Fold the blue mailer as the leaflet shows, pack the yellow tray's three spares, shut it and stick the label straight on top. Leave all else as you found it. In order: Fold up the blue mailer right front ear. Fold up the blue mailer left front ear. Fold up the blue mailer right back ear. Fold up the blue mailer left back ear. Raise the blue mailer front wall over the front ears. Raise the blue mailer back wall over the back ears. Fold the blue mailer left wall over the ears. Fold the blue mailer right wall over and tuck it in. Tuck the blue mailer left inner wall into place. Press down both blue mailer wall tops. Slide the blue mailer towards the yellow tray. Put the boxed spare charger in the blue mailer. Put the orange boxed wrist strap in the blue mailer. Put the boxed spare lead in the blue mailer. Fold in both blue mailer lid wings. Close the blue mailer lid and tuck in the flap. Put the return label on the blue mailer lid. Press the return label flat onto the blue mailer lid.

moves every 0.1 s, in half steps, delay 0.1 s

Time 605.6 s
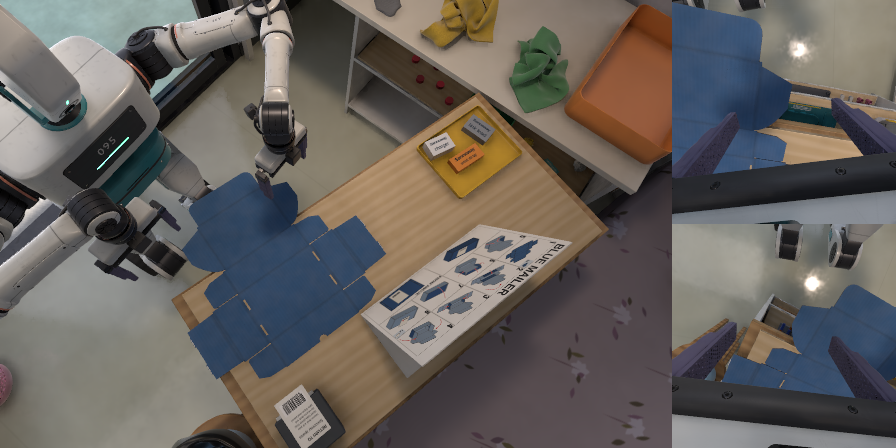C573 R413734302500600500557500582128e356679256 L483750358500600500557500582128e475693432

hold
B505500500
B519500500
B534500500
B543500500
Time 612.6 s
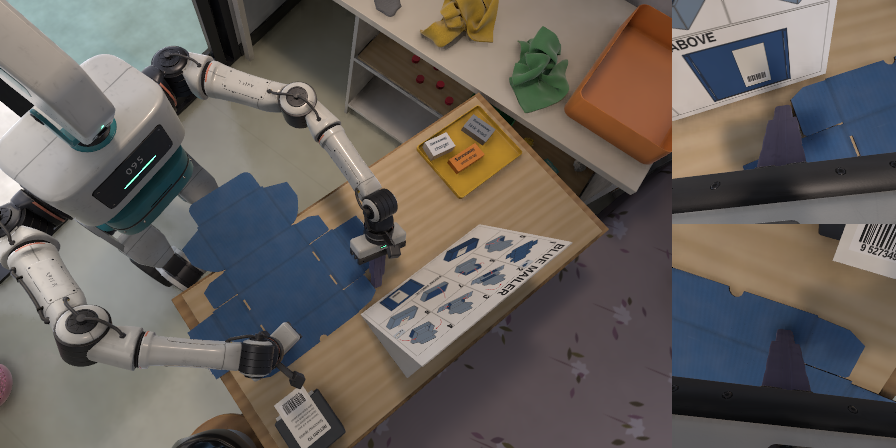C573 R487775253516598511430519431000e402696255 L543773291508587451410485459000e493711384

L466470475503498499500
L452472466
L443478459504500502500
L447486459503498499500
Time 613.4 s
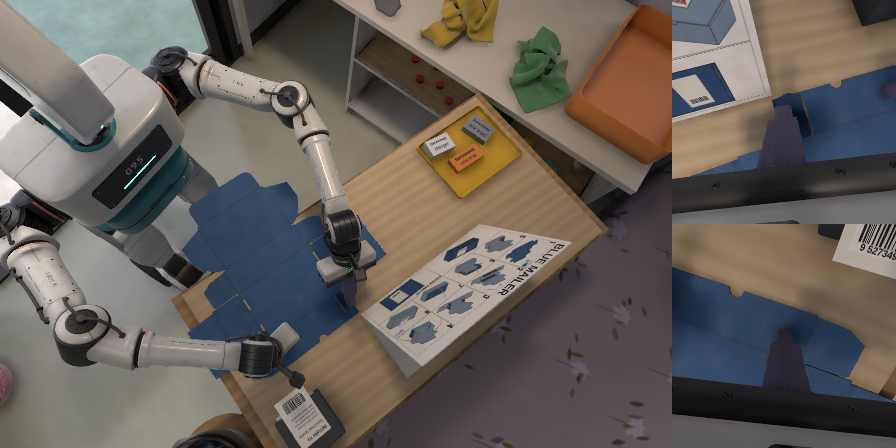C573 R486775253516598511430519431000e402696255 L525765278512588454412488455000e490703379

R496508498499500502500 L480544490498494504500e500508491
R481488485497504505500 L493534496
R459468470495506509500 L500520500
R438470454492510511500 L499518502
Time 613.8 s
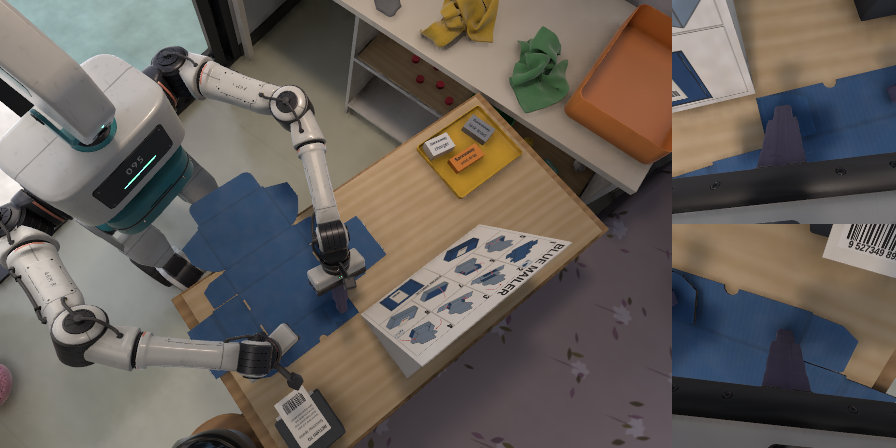C573 R485774252514599510429517431000e402695255 L520772275513588454414487451000e489704377

R421492443489514517500
R413504437490514520500e458492472
R419504440490514520500e461506471
R450504462
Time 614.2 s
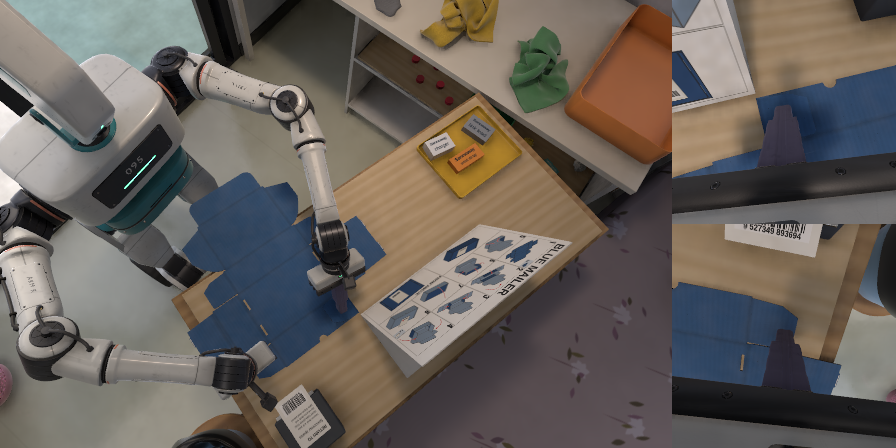C573 R466770239502600501421503438000e393690249 L520772275513587453414487451000e489705378

R484502487
R499500497499500502500
hold
R502506501
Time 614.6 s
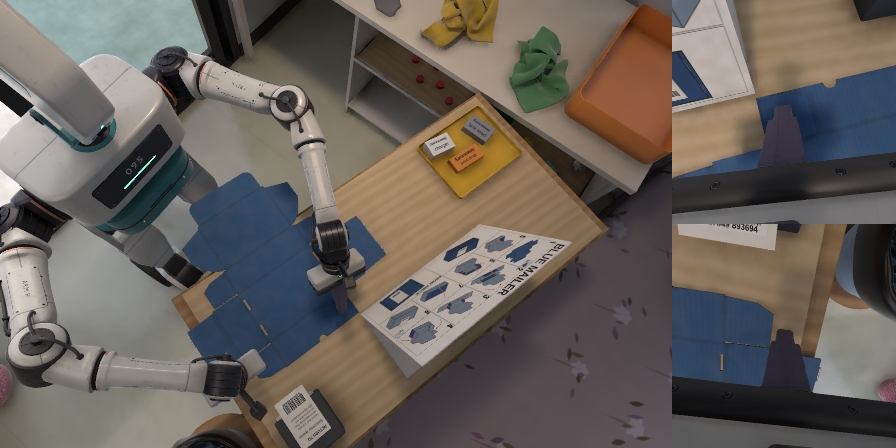C573 R462770235499600499420499440000e389690247 L520772275513587453414487451000e489705378

R504524502
R505542503
R509532505
R512510506500502500500
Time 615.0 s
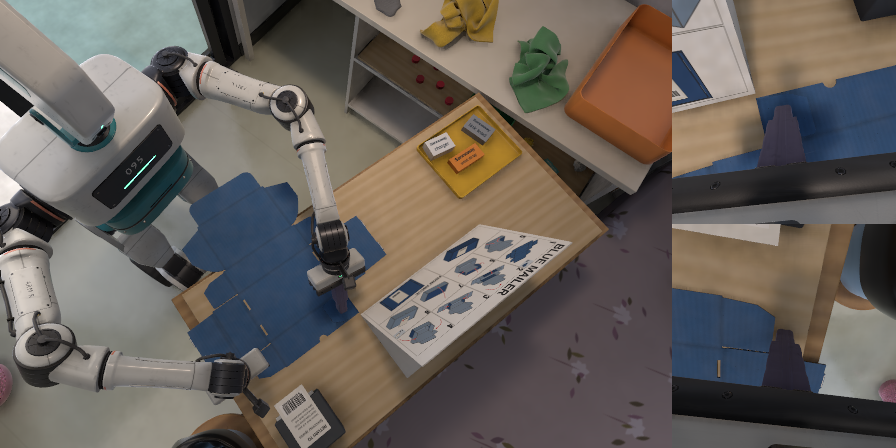C573 R463775236499600499420498440000e390692247 L520772275513587453414487451000e489705378

R511498506
R507492504
R507478504
R511466506
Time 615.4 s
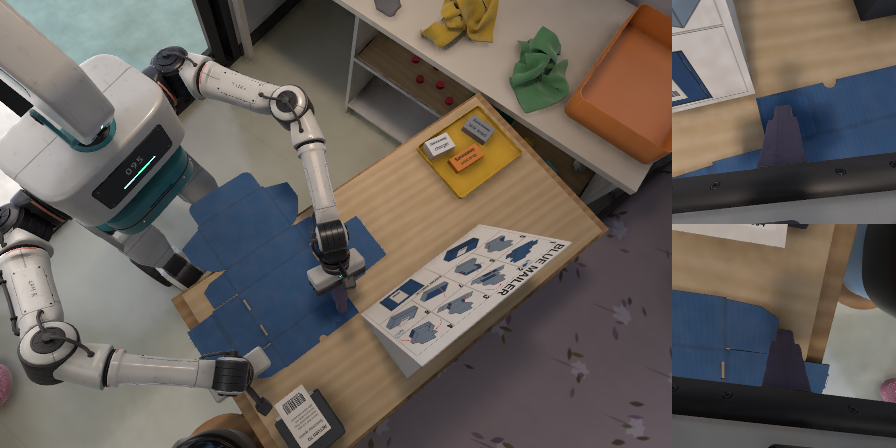C573 R464774237498600498419498441000e392693247 L520772275513587453414487451000e489705378

R515462510
R520462513
R525464517
R524470515504498497500
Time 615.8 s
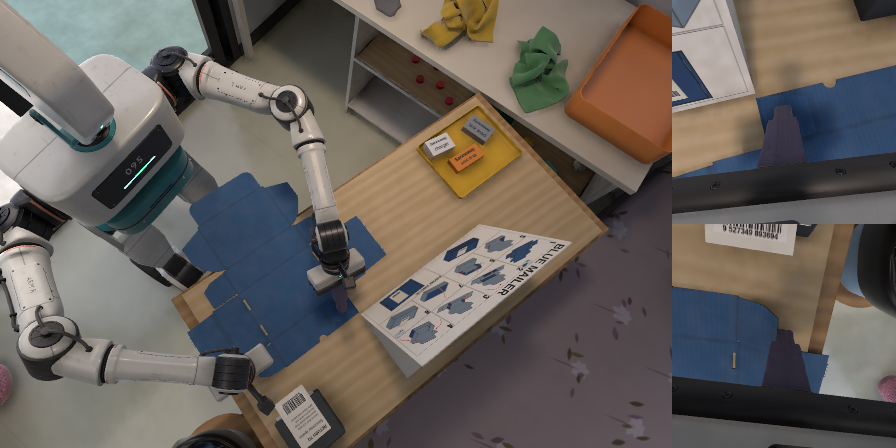C573 R466766238498600498419497441000e393690249 L520772275513587453414487451000e489705378

R504482500507492490500
R482496484511486483500
R471518474514480478500
R474544477515476476500
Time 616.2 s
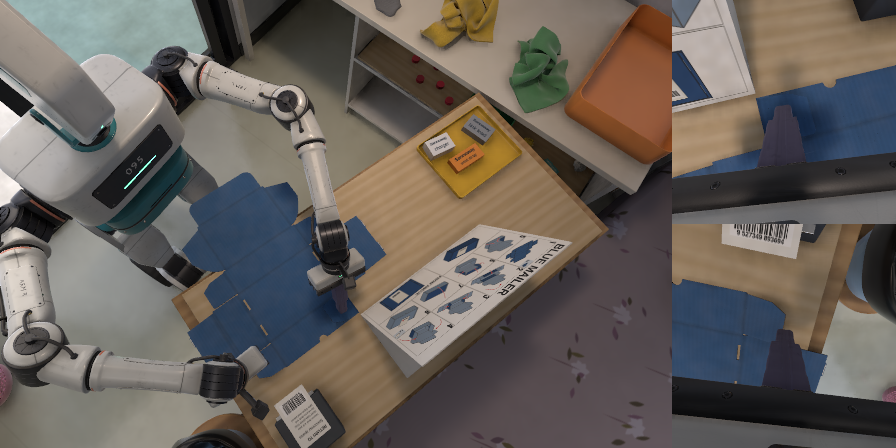C573 R465763237506600504424508435000e389689247 L520772275513587453414487451000e489705378

R489556487512478477500
R504552497510482480500
R516530508506488489500
R524504515502496496500
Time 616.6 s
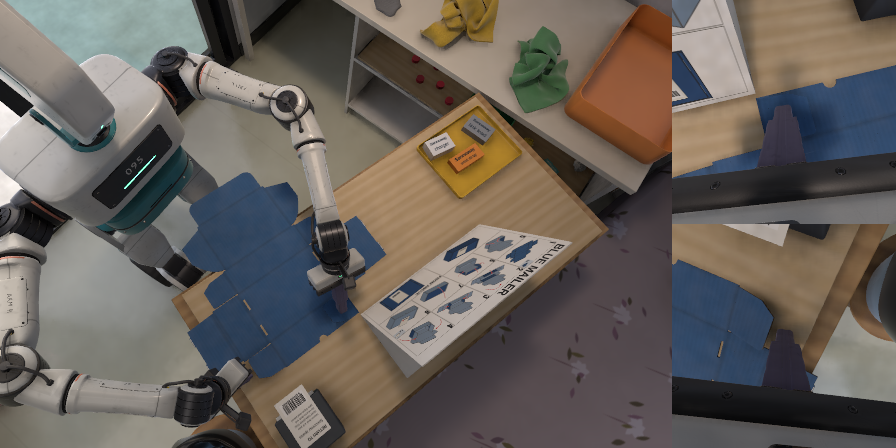C573 R463774235520597515437524426000e376697238 L520772275513587453414487451000e489705378

R528482519499502502500
R533470524
R546466533499504502500e545478526
R553474541500504504500e555480533
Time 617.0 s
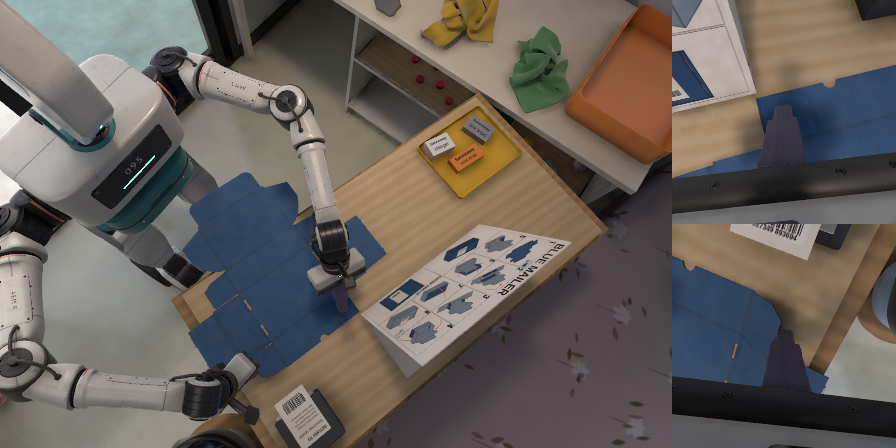C573 R467770238520597514437523426000e380696240 L521772275514588454414487451000e489704378

R556488543499502506500
R556498540500504504500
R555514538498504504500
R549528535498504504500
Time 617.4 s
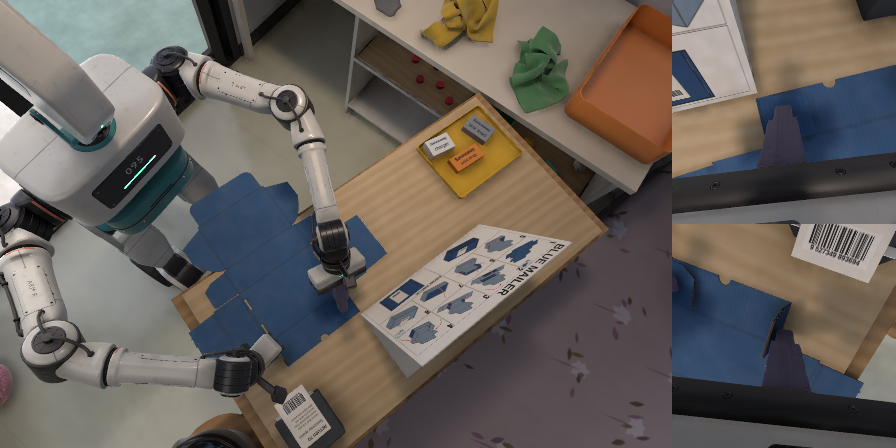C573 R480766248517598513434520428000e393693248 L521772276514588454414487451000e489704378

R534540525499506502500
R518542514500508500500
R506534505
R500518500 L496516498
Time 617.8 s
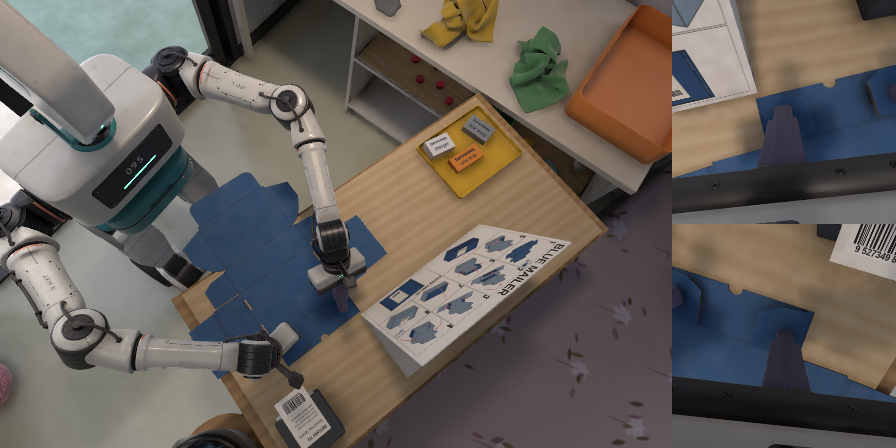C573 R486774253516598511430519431000e401698253 L521772276513588454414487451000e489704378

R496498495 L499500502
R488480489 L508482506
R467458476 L534458525502500501500
R445444467 L553444546502500501500
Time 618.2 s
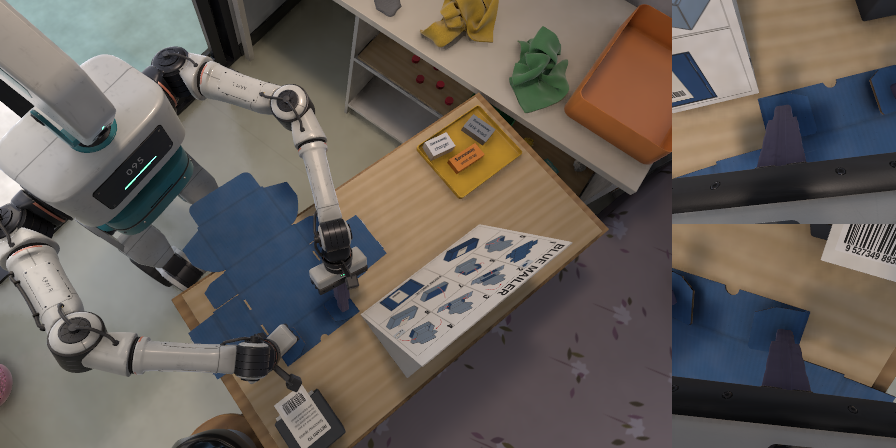C573 R484771251516598511430519431000e400697252 L522770276512588454414487452000e489704378

R416458470 L540462579510498503500
R397478489 L511488605520496506500
R399498533e407468467 L482506621528494508500
R415510577501500503500e428470483 L460518628534494509500
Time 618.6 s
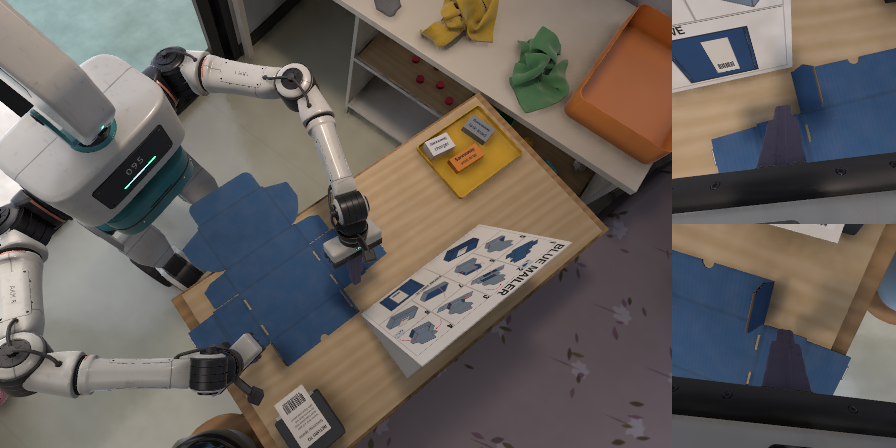C573 R466763247517598511430519431000e382689243 L528763295511592463415489448000e492699388

R433516603e454476494 L452524631536494510500
R450516614e482478504 L449524632536494510500
R468516618e506476514 L449524632536492512500
R488516622e533476524 L452520622535492511500
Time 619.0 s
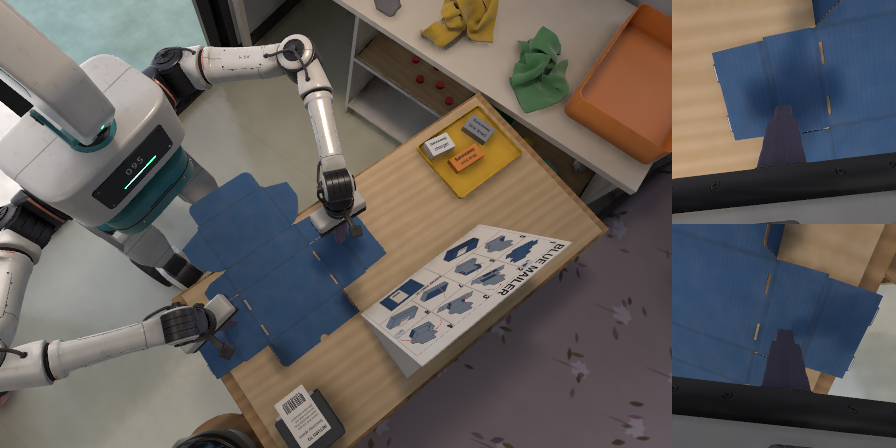C573 R452766270516598510430519431000e371684241 L517768324506599488418498443000e493694402

R514516620e561480534 L469514576521496507500
R533512610e575484542 L488506528
R526508568e550492529 L498502504504500502500
R509502523e516500508
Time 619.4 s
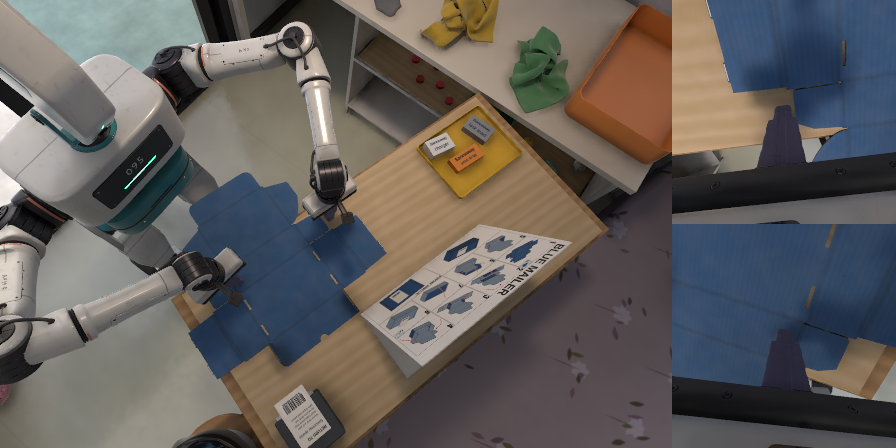C573 R455769294515598510430518431000e383679249 L512770337502600500420501440000e493692409

Re499502497
hold
R502504501 L500504500
R502518501 L499524502
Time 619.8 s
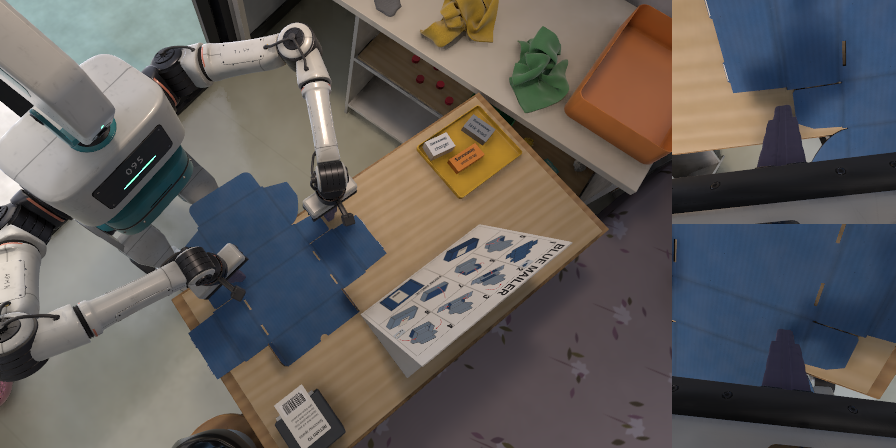C573 R455769295515598511430519431000e385678250 L512770337501600501420501440000e493692408

R503530499500498500500 L497540501
R503530499 L497530501
R500524500 L498510499
R500516500 L493506496
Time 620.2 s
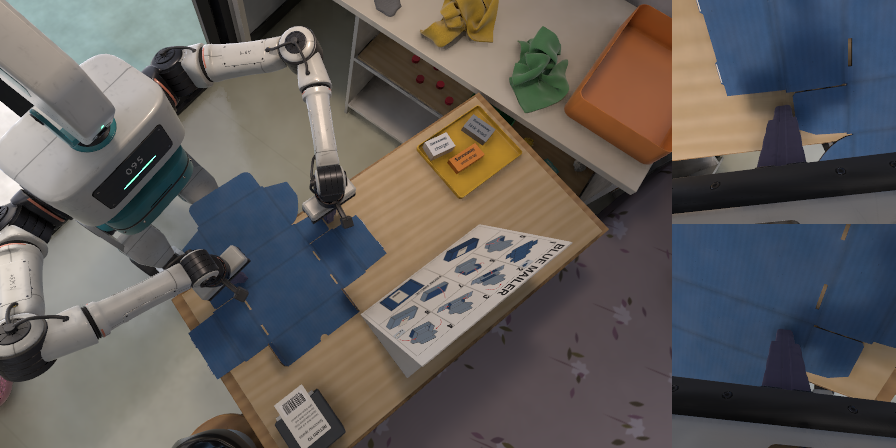C573 R456774295515598511431519430000e387681250 L511775337501600501420502440000e494694408

L487504491
L487500491
L492492494
L492478494
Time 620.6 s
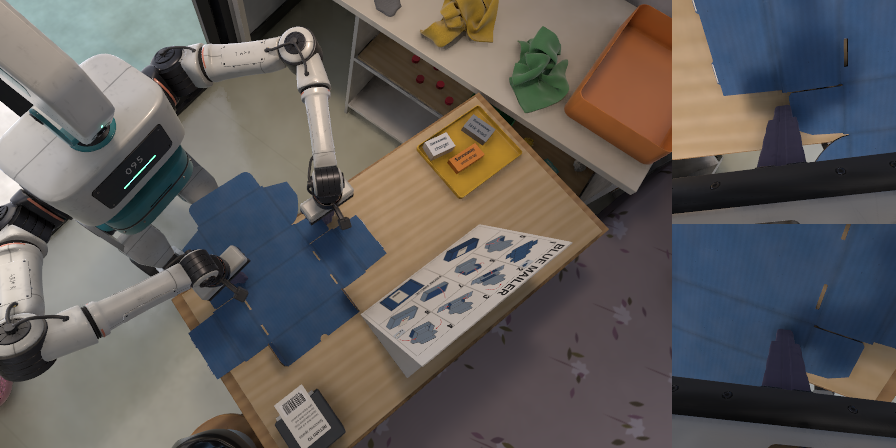C573 R456775295515598511431519430000e387681250 L510775336502600501420502440000e494694408

L489466492499500502500
L484462487
L481462485
L476466481e492478489
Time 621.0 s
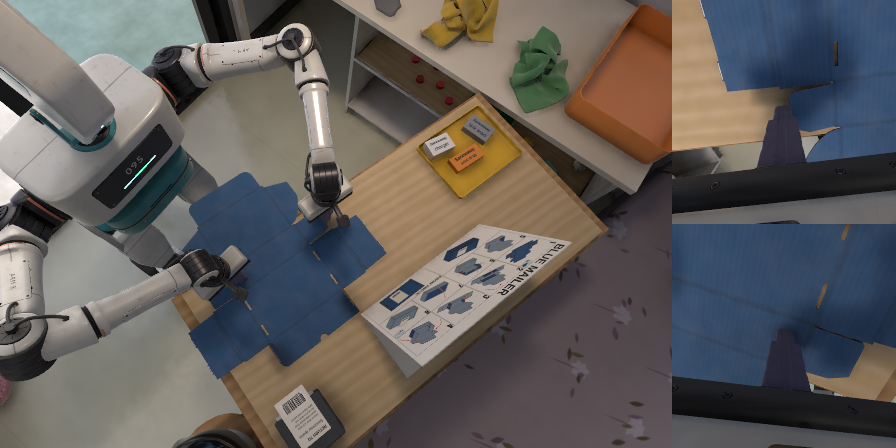C573 R456775295515598511431518430000e387681250 L509768335502600502420503440000e493692407

L476470481498502504500
L496480495493508510500
L519494512487514516500
L535522520483520520500
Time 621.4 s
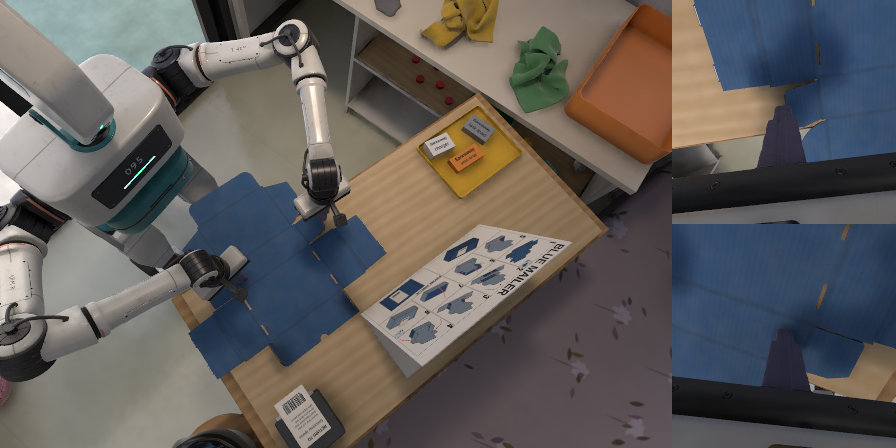C573 R456775295516598511431519431000e387681250 L506763333499600500419499442000e492689407

L532544517482524522500
L518556509481522519500
L501552498484518514500
L488528489491512509500
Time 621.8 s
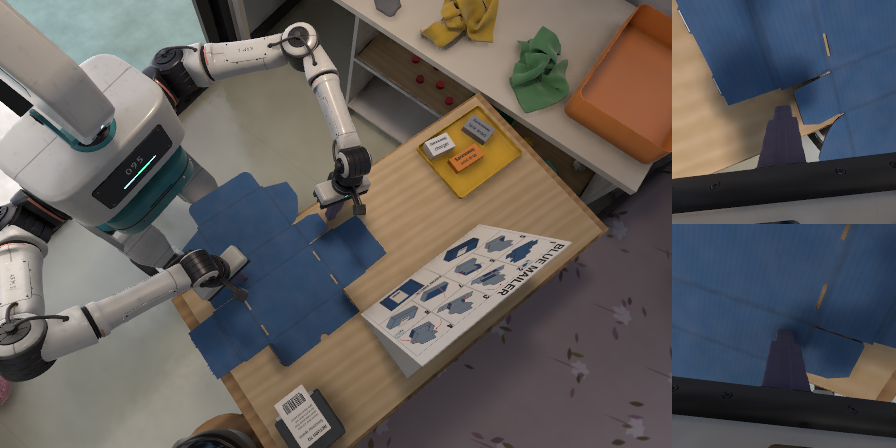C573 R456775295515598511431519430000e387681250 L512770337484598488412480457000e494699414

L481502481
L474482477501498498500
L467470476502496496500
L454468467503498499500
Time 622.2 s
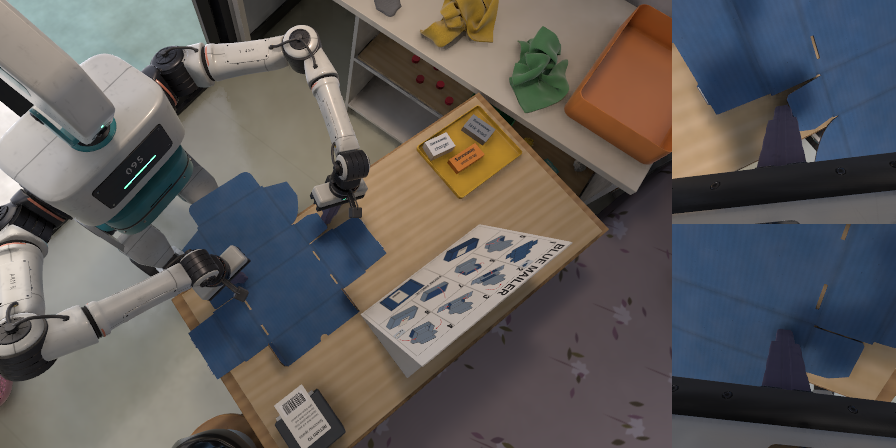C573 R456775295515598511430518430000e387681250 L509771334481597485411477461000e495700414

L444476460504498500500
L446486461504496497500e494474468
L446494461504496497500
L448512462504496497500
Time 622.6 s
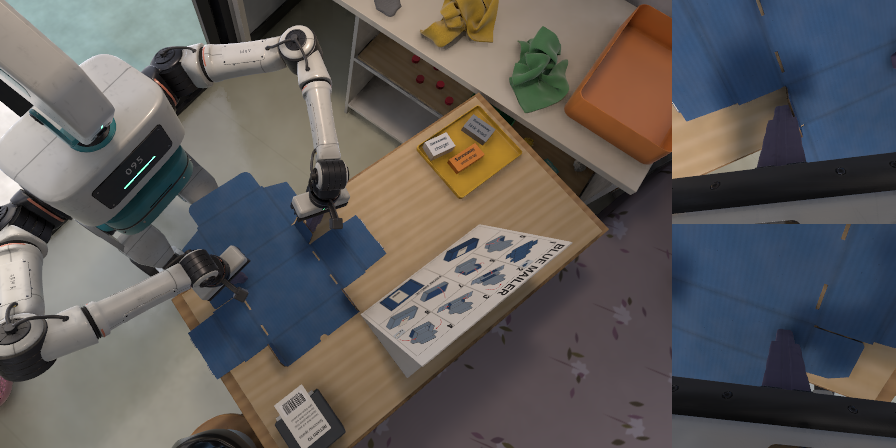C573 R456775295515598511430518431000e387681250 L498766326483598487412479458000e494695409

L451528463504496497500
L465538477503494499500
R496508498 L480540490501492503500
R482488486498502504500 L493532496
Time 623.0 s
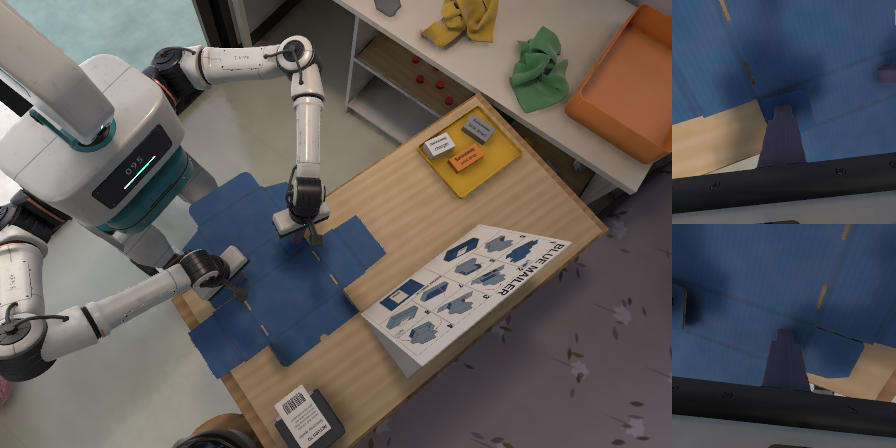C573 R456775295515598511430519431000e387681250 L488772320485598489413482454000e493694401

R459468470495506509500 L500520500
R436472453493510514500 L502516501
R422490441489514517500e449478489
R415504438488516519500e448480491
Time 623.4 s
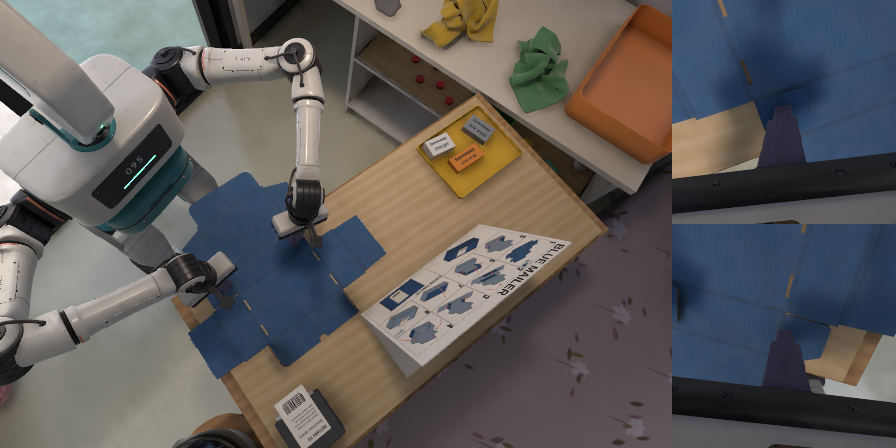C573 R445770287509599506426510434000e380678248 L488774319484598488414481453000e494696401

R419504440488514519500
R450502462494508512500
R482500486
R499502497
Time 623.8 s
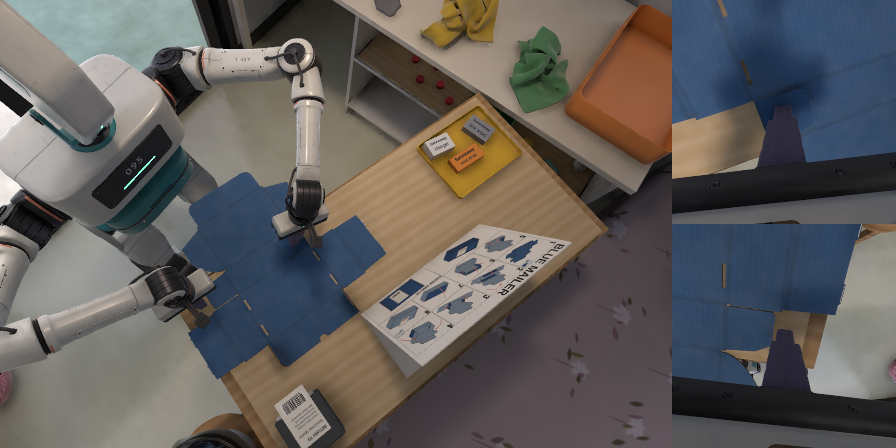C573 R432770278500600499420500440000e370675245 L488774319484598488414481453000e494696401

R503502499499500502500
hold
R502504501
R502522501
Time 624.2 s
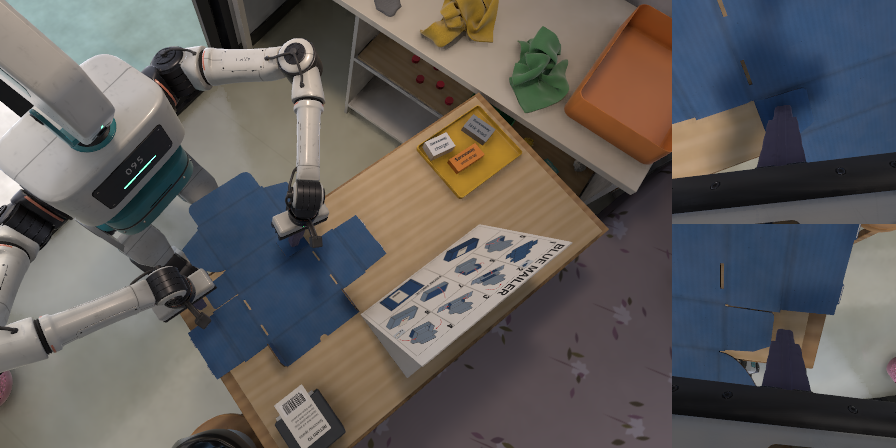C573 R432770277499600499420498440000e371675246 L488774319484598488414481453000e494696401

R502540501e515522492
R509532505e516526490
R514510507e514518494
R514500507
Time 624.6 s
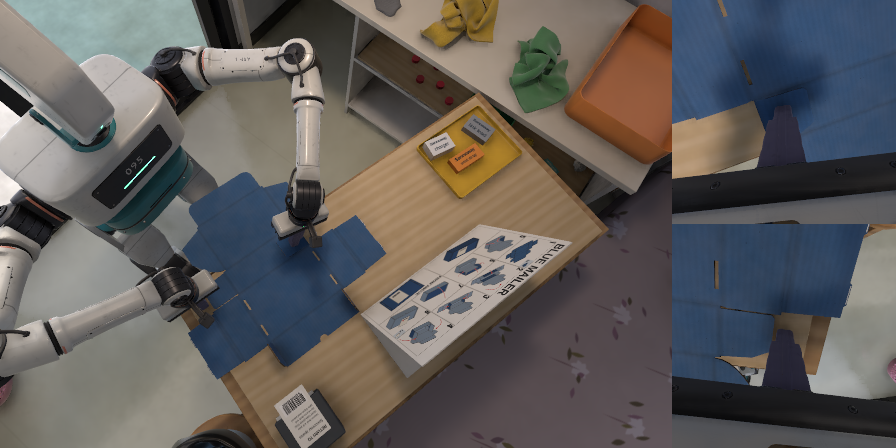C573 R432775278498600499420498440000e373679244 L488774319485598488414481453000e494696401

R510492503
R507478504
R511466506
R516462508
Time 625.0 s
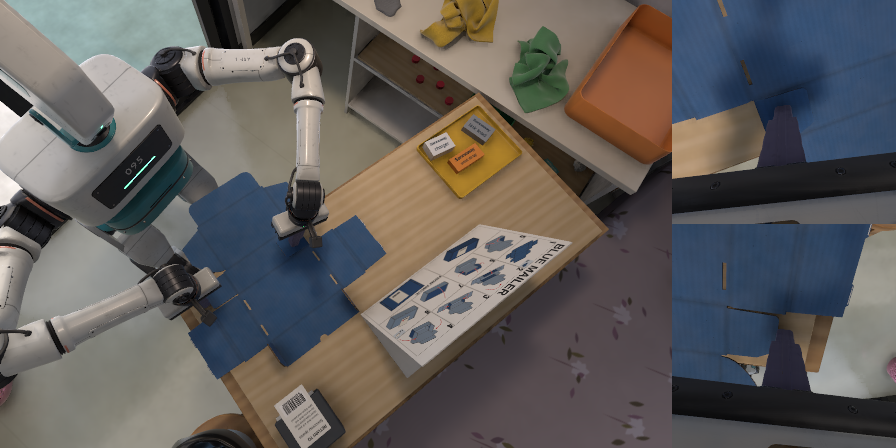C573 R433772279498600498420497440000e374679245 L488774319484598488414481453000e494696401

R520462513
R526464516
R524468515502498496500
R506480501507494490500
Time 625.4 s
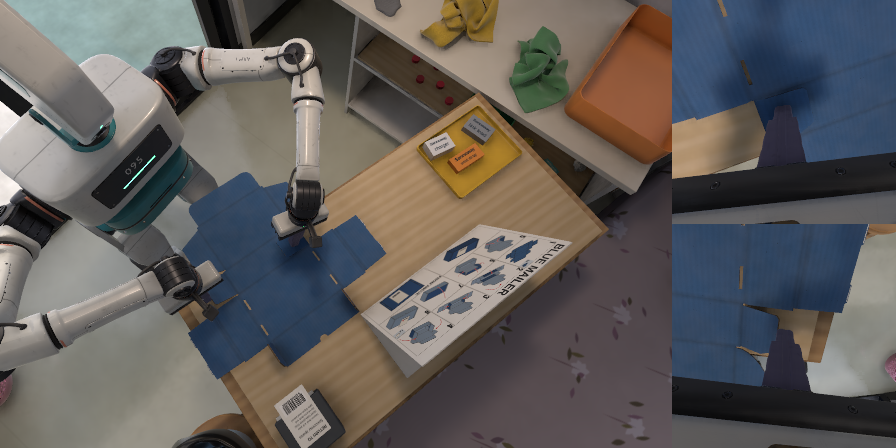C573 R436765281497600498420497440000e375676247 L488774319484598488414481453000e494696401

R482494482512486481500
R469520473514480478500
R472544476514478478500 L502516501501500498500
R489556487512478477500
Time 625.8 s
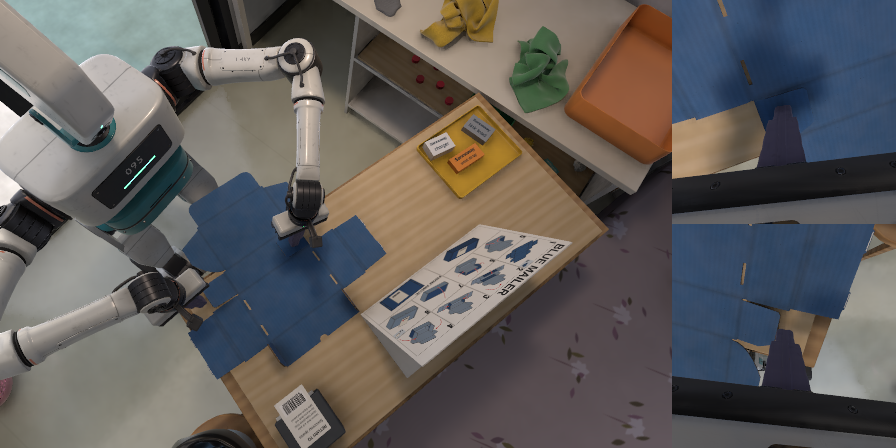C573 R432766278510599508428513432000e363680241 L488774319484598488414481453000e494696401

R503552499511480479500
R516528508506488489500
R524502515
R530482520e536474512
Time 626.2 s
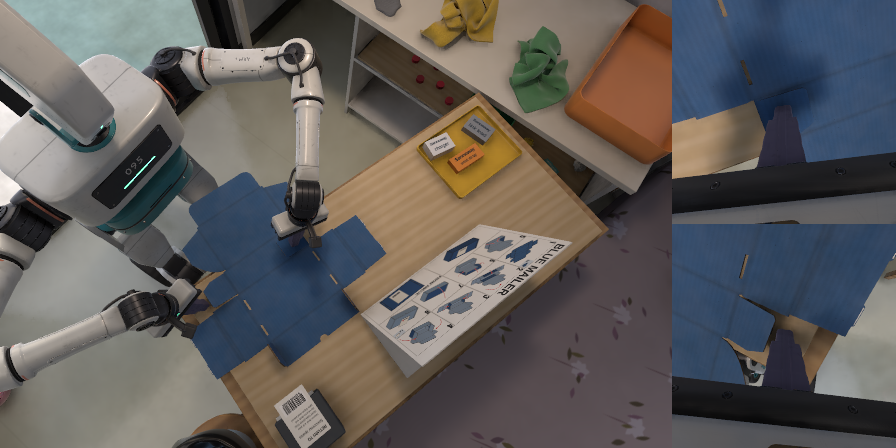C573 R434774278520597515439525425000e354690235 L488774319485598489414481453000e494696401

R533470524499504502500e541468517
R544466532499504502500 L500516500
R552472538498504504500
R556488540499504506500
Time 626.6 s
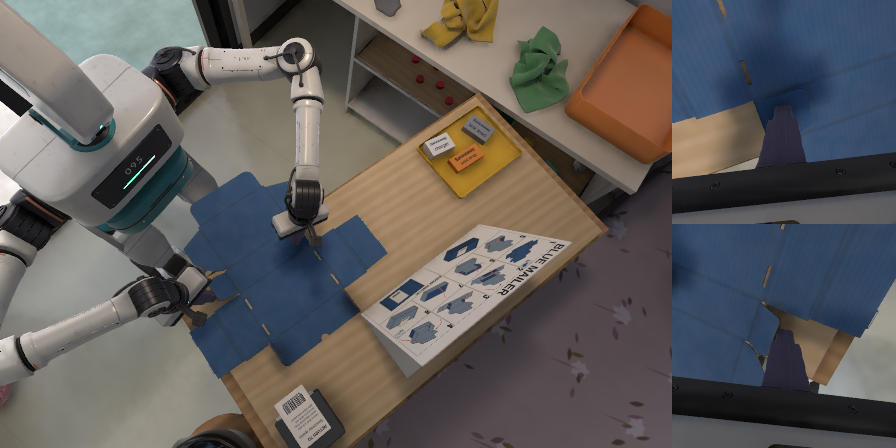C573 R439767282519597514437523426000e362684239 L489774320486598489414482453000e494696401

R556496540500504504500
R555512538499504502500
R549528535499504502500
R534538527501506503500
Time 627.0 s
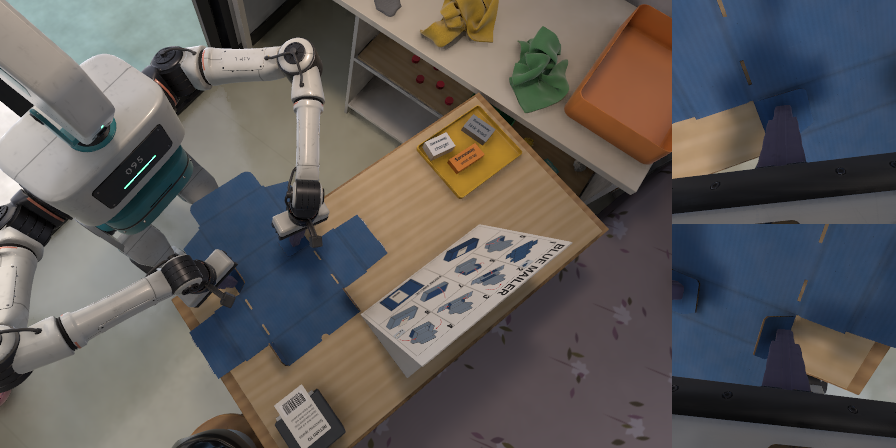C573 R452768292516598511433519428000e378681245 L489774320486598489414482453000e494696401

R517540516502508501500
R506532505
R500518500 L496514500
R498502499 L497502501
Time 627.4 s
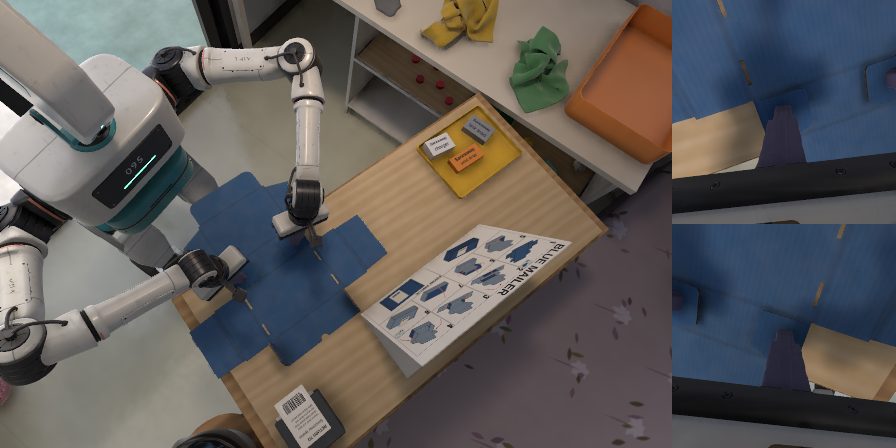C573 R455774295516598511430519431000e386683248 L489774320486598489414482453000e494696401

R494486495e490488502 L501488503
R477466483 L519468515
R461454471 L540452528
R448456462 L552454538
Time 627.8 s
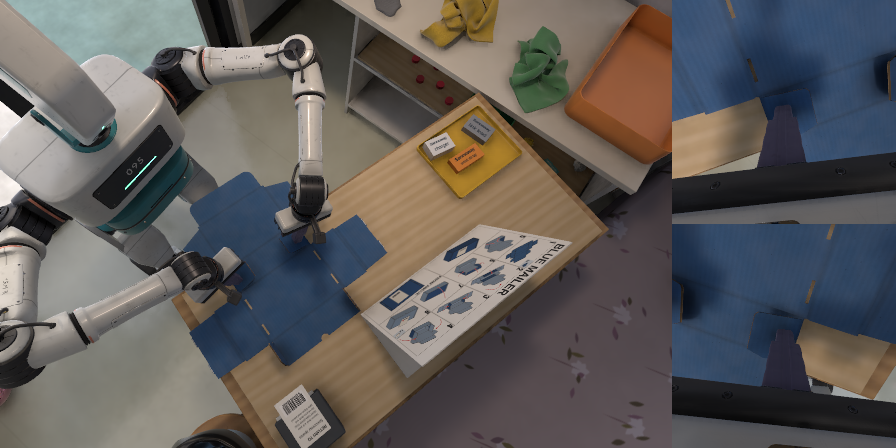C573 R452769292515598511430519431000e382681247 L491769322485598489414481453000e493695403

R443464459 L557464541
R462478473 L537480528
L513494509
hold
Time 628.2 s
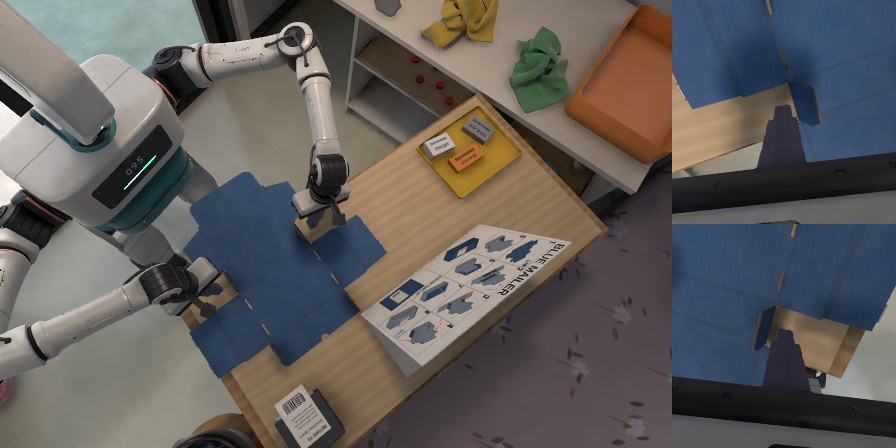C573 R443762286516598512431520431000e368680242 L500762329485598488414481453000e493694410

R500502500
L500500500
hold
R497478496500498500540 L507478499499504497540
R494438490499494497540 L520438497498512495540e490470493
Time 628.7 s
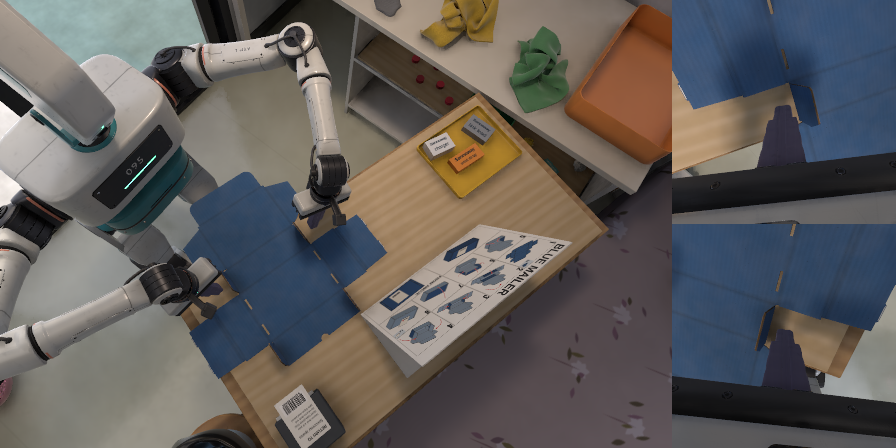C573 R443762286515598511431519431000e368680242 L500763329485598489414481453000e493693409

R514428490497478489540 L528428481496530487540
R551458493491452479540 L530456455491554477540
R578496498487436473540 L534486434491568470540
R586518500488432471540e536526496 L535496428490572468540
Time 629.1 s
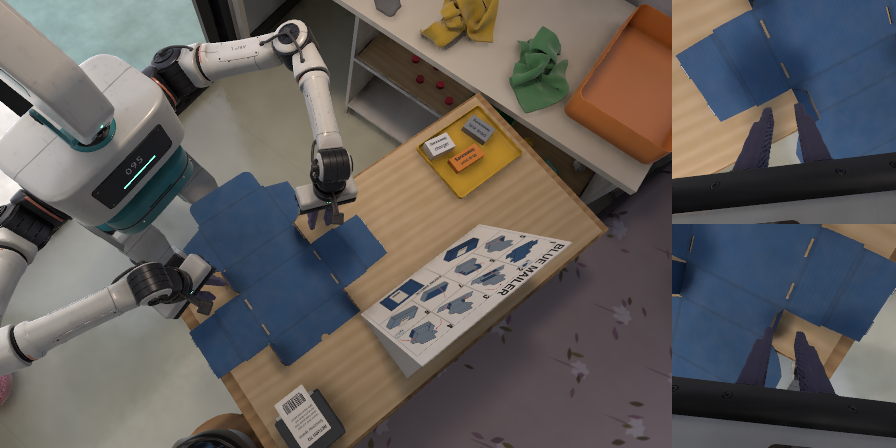C573 R447751284521597512447522418040e366679242 L506751324492599487404489475040e491688405

R586526500486432470500 L533494429487574468527
R588530501487432468500 L533496432487574468500
R588536501487430468500 L534496430485572468500
R587542498487430468500 L533496427486572466500
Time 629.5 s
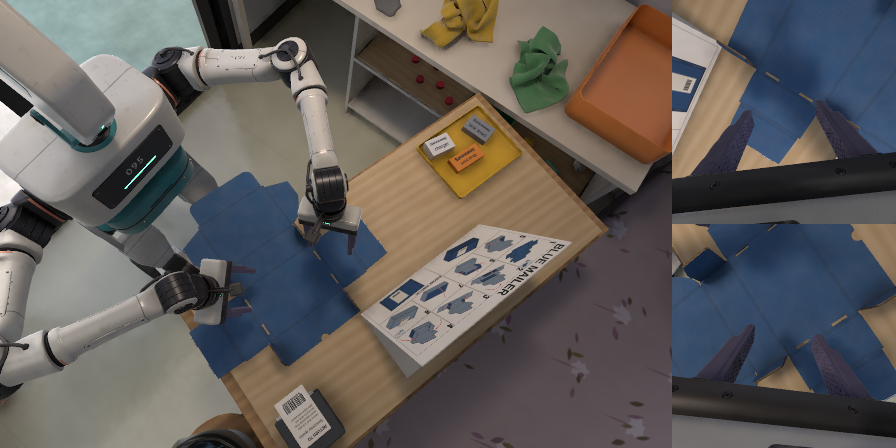C573 R466756284535592517499519402080e375686241 L514749309507598480405513530086e491690395

R586548500487432468500 L534496430488572467500
R583558501489434469500 L533496429487572468500
R564550499491450477500 L526496446491556475500e499512481
R530526500496478487500 L513500475496526487500
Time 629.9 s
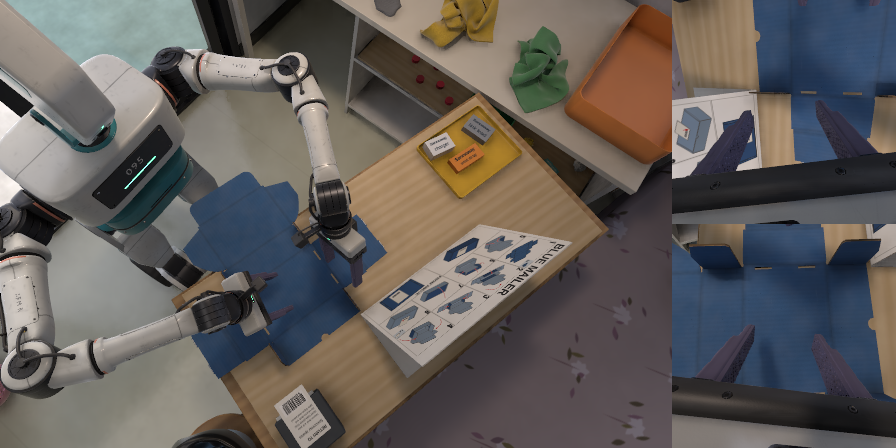C573 R484766284542586530552505414080e385701241 L521748293515592464441537571086e491694389

L503498495497506496500
hold
hold
hold
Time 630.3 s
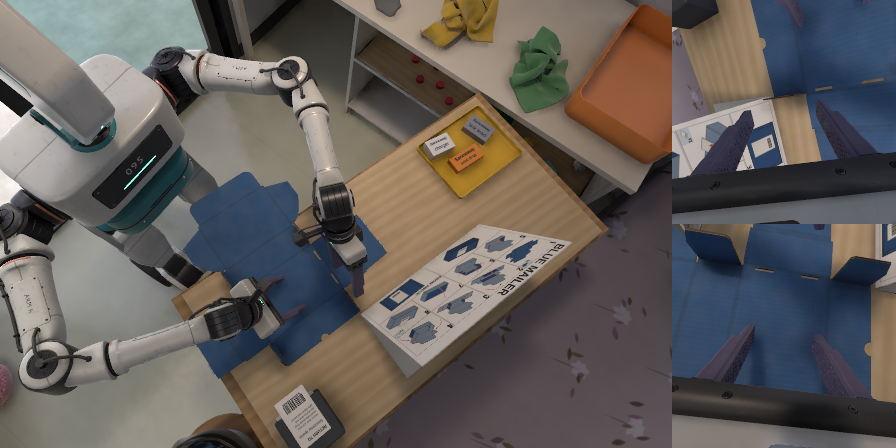C573 R488769284544584533560500420080e387705241 L523748290515591461452542577086e491694388

R513514509 L503524490
R525528517 L507550479
R521536516 L509564473
R510530507 L511560474
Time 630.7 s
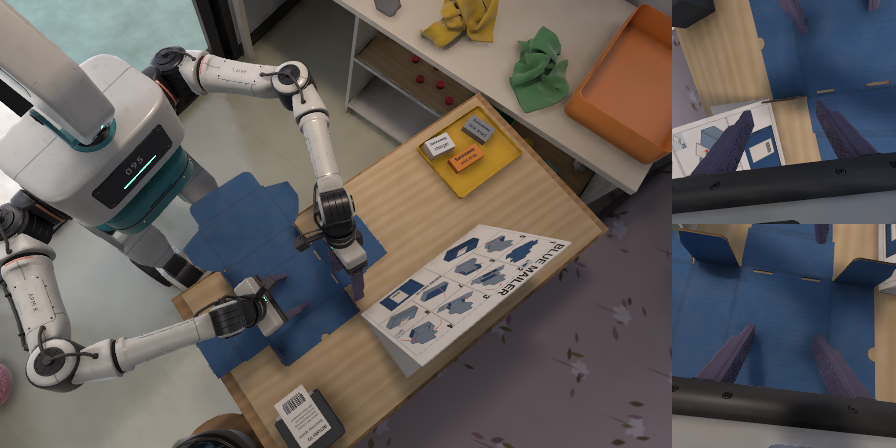C573 R491772286544584533560500420080e390707243 L523754288515591461451541577086e491697386

R503526504 L509558473
L510558476
L502540492
L493516510501500503500
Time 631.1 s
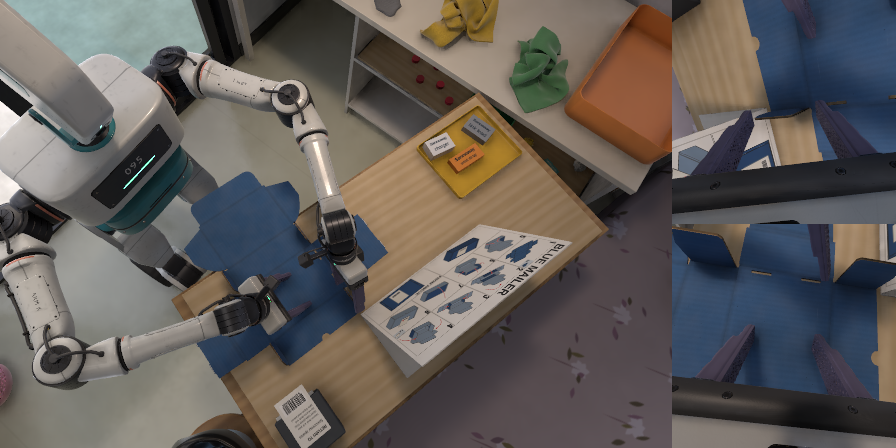C573 R492773287545583533560500420080e391708243 L525766282515591461452541577086e490704379

L492492520508498506500
L489480526514498512500
L484476530517498516500
R502526501498500504500 L481476537520496517500
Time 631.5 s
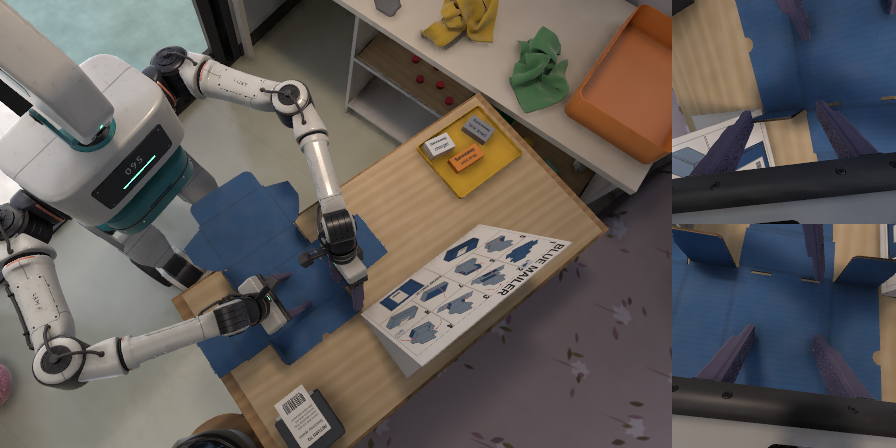C573 R492773287545583533560500420080e391708243 L524765285512593464449537578087e490703379

L474478541522496518500
L468482544524496519500
L466490548526496520500
L466498548526496520500
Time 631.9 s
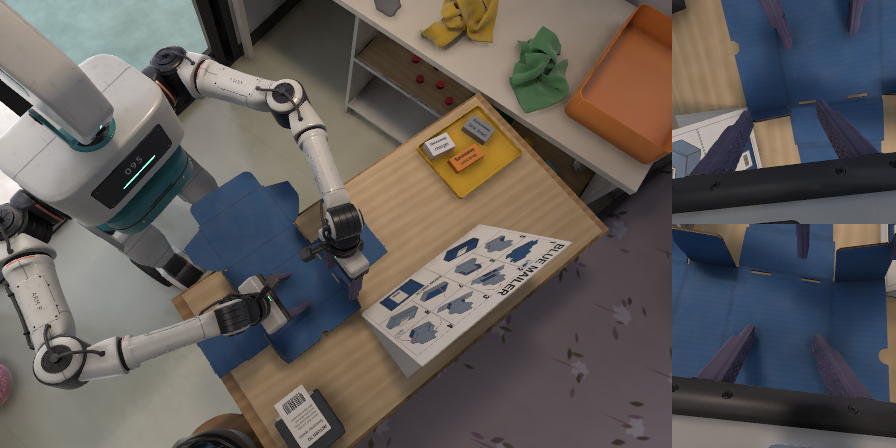C573 R492773287544583533560500420080e391708243 L519757292503597476444522580087e488699377

L466508548525498517500
L465518545523498517500
L467528541
L472534537
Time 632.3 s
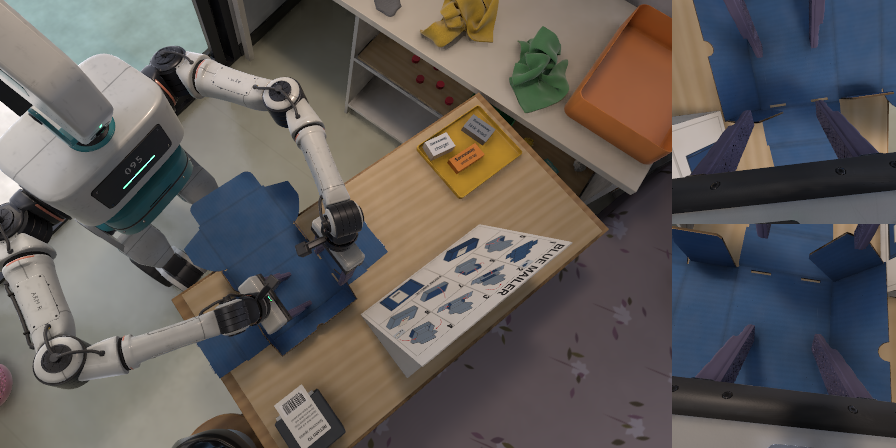C573 R492773287544583533560500420080e391708243 L513754299494599487441507580087e487697376

L484532526
L497526514
L503526506
R497520501 L503530504
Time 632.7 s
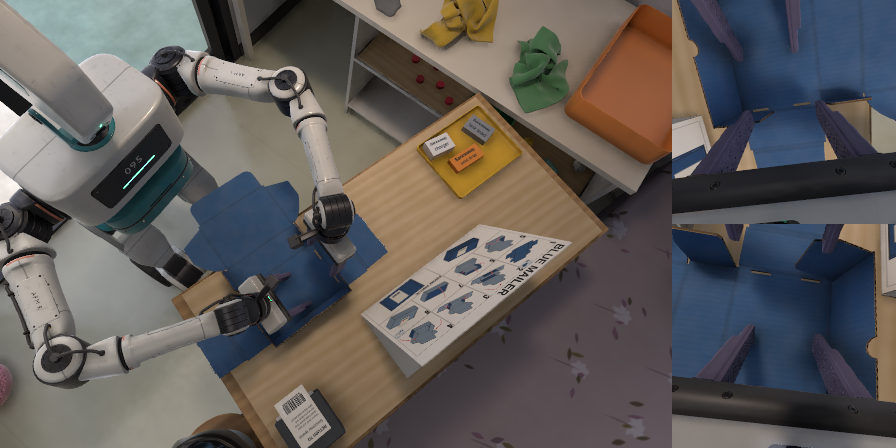C573 R492773287544583533560500420080e391708243 L508757305493599490440504580086e490697383

R478488491 L504530502
R457452480e456462481
R457418466
R468418458499500502500
